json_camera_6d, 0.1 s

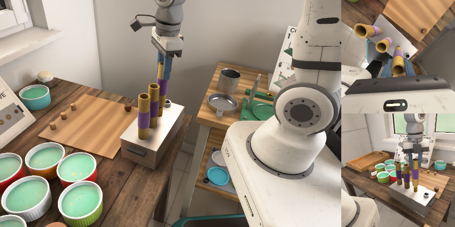R -21 -124 705, -10 78 62, -40 -60 69, 30. Base. Camera 561, 9 -78 -62
{"arm": {"position": [-0.021, -0.124, 0.705], "rotation": [-0.912, 0.181, -0.368, -0.398, -0.603, 0.691], "gripper": 0.030}, "base": [0.000, 0.000, 0.000]}

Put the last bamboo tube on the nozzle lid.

{"arm": {"position": [-0.024, -0.111, 0.715], "rotation": [-0.912, 0.180, -0.369, -0.398, -0.605, 0.690], "gripper": 0.001}, "base": [0.000, 0.000, 0.000]}
